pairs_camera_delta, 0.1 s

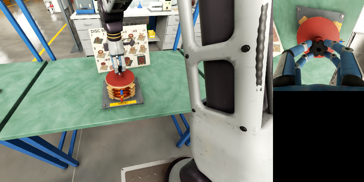R -95 -123 591, 0 70 72, 32 68 -66, 27, tips 19 -23 146, 18 20 145, -18 22 146, -18 -20 145. Base. Camera 1374, 0 -69 -72

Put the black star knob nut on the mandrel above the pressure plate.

position x=+0 y=+1 z=+2 grip=-15 thumb thumb_x=+0 thumb_y=+11 thumb_z=-3 index index_x=+0 index_y=-13 index_z=-4 middle middle_x=+0 middle_y=-15 middle_z=-5 ring ring_x=+0 ring_y=+13 ring_z=-4 | base forward=+0 left=+0 turn_left=+0.0
